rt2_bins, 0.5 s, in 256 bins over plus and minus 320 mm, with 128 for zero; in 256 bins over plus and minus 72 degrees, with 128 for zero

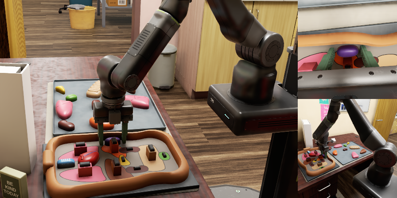R 573 114 787, 0 0 -100, -100 1 0, 58. Camera 750 1120 1401, -25 -87 -42, -97 25 5

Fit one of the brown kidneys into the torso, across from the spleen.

0 128 128 142 128 128 128 121
